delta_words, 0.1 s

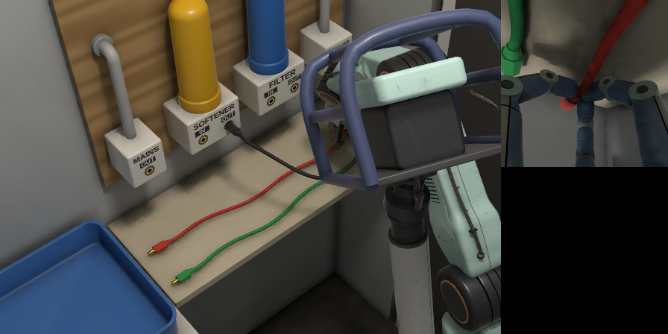R 168 1252 1347, 17 87 46, -73 -20 65, 6, tips 0 -16 131, 3 4 134, -9 7 130. Camera 1276, -4 72 70, 100 6 0

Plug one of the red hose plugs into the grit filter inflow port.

R left 15 up 21 near 20 ccw 8 tipright 1 close 6t500507496i488491490m505495496
